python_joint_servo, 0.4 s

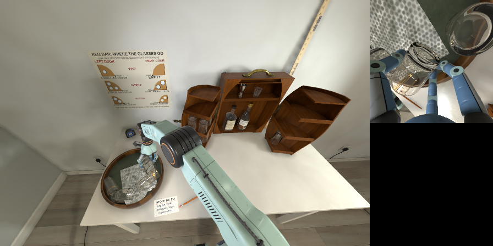R joints -36 64 55 6 64 80, 484 404 65, -19 5 -98, 67 -73 -16, 43, tips 0 -63 145, 10 9 149, -9 10 149. Torso joints 306. Base. Head -3 43. Camera 53 206 784, 73 -4 -68, -5 -100 0
arm.servo_j([-0.620, 1.125, 0.955, 0.104, 1.111, 1.391])
arm.gripper.move(0.043)
arm.move_thumb(0.000, -0.063, 0.145)
arm.move_index(0.010, 0.009, 0.149)
arm.move_middle(-0.009, 0.010, 0.149)
torso.move(0.306)
base.move(0.000, 0.000, 0.000)
head.move(-0.050, 0.749)

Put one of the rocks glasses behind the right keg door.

arm.servo_j([-0.555, 0.947, 1.122, 0.106, 1.038, 1.395])
arm.gripper.move(0.028)
arm.move_thumb(0.000, -0.040, 0.145)
arm.move_index(0.003, -0.006, 0.142)
arm.move_middle(-0.002, -0.006, 0.142)
